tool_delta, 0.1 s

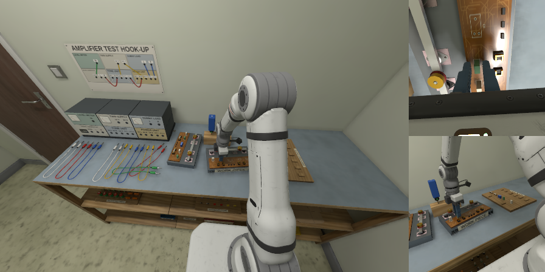R 97 652 506, 0 100 0, 6 0 -100, 18. Base. Camera 717, 0 68 73, 100 0 0

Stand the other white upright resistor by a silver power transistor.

R503501475500500498505 B500500500
